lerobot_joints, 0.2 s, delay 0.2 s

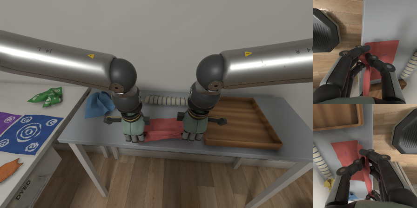R joints 119 23 -115 115 -67 7 0, 510 -84 87, 21 2 -98, -98 1 -21, 0, tips 0 -4 144, 23 -4 143, 0 10 151, -23 -1 144. L joints 118 28 -115 119 -68 4 -1, 494 110 73, 20 -1 -98, 98 0 20, 0, tips 0 9 145, 23 4 144, 0 -8 149, -23 6 144. Torso joints 615. Base. Camera 139 7 550, 75 7 -65, 9 -100 0
{"right_j1.pos": 119.4, "right_j2.pos": 23.5, "right_j3.pos": -114.7, "right_j4.pos": 115.0, "right_j5.pos": -66.6, "right_j6.pos": 7.0, "right_j7.pos": -0.1, "right_grip.pos": 0, "right_thumb_x.pos": 0.0, "right_thumb_y.pos": -4.1, "right_thumb_z.pos": 144.1, "right_index_x.pos": 23.0, "right_index_y.pos": -4.4, "right_index_z.pos": 143.4, "right_middle_x.pos": 0.0, "right_middle_y.pos": 10.2, "right_middle_z.pos": 150.5, "right_ring_x.pos": -23.0, "right_ring_y.pos": -0.8, "right_ring_z.pos": 144.1, "left_j1.pos": 117.7, "left_j2.pos": 28.1, "left_j3.pos": -114.7, "left_j4.pos": 119.3, "left_j5.pos": -67.8, "left_j6.pos": 4.1, "left_j7.pos": -0.8, "left_grip.pos": 0, "left_thumb_x.pos": 0.0, "left_thumb_y.pos": 9.0, "left_thumb_z.pos": 144.8, "left_index_x.pos": 23.0, "left_index_y.pos": 4.2, "left_index_z.pos": 143.7, "left_middle_x.pos": 0.0, "left_middle_y.pos": -7.6, "left_middle_z.pos": 149.4, "left_ring_x.pos": -23.0, "left_ring_y.pos": 5.8, "left_ring_z.pos": 144.2, "t1.pos": 615.0, "forward.pos": 0.0, "left.pos": 0.0, "turn_left.pos": 0.0}

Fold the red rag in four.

{"right_j1.pos": 118.3, "right_j2.pos": 24.2, "right_j3.pos": -115.1, "right_j4.pos": 128.9, "right_j5.pos": -66.3, "right_j6.pos": -8.7, "right_j7.pos": 12.1, "right_grip.pos": 0, "right_thumb_x.pos": 0.0, "right_thumb_y.pos": 6.8, "right_thumb_z.pos": 138.9, "right_index_x.pos": 23.0, "right_index_y.pos": -4.6, "right_index_z.pos": 144.0, "right_middle_x.pos": 0.0, "right_middle_y.pos": -7.5, "right_middle_z.pos": 143.2, "right_ring_x.pos": -23.0, "right_ring_y.pos": -2.5, "right_ring_z.pos": 143.8, "left_j1.pos": 116.4, "left_j2.pos": 28.6, "left_j3.pos": -115.5, "left_j4.pos": 132.5, "left_j5.pos": -67.8, "left_j6.pos": -11.6, "left_j7.pos": 10.8, "left_grip.pos": 0, "left_thumb_x.pos": 0.0, "left_thumb_y.pos": -3.3, "left_thumb_z.pos": 138.9, "left_index_x.pos": 23.0, "left_index_y.pos": 3.9, "left_index_z.pos": 143.8, "left_middle_x.pos": 0.0, "left_middle_y.pos": 7.2, "left_middle_z.pos": 143.1, "left_ring_x.pos": -23.0, "left_ring_y.pos": 6.3, "left_ring_z.pos": 143.6, "t1.pos": 615.0, "forward.pos": 0.2, "left.pos": -0.1, "turn_left.pos": 0.0}
